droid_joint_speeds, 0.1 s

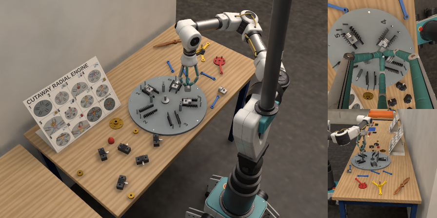R joints 108 47 -85 111 -79 100 115, 457 -136 162, 0 -1 -100, -65 76 -1, 2, tips 0 -6 198, 8 4 199, -6 3 199. Torso joints 251. Base. Camera -163 893 1346, 39 -52 -76, -80 -59 -1

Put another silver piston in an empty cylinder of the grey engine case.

[-0.14, -0.55, -0.06, -0.22, -0.14, -0.14, -0.07, 0.96, 0.000, 0.000, 0.000, 0.000, 0.000, 0.000, 0.007, 0.011, 0.000, 0.000, 0.000, 0.000, 0.00]
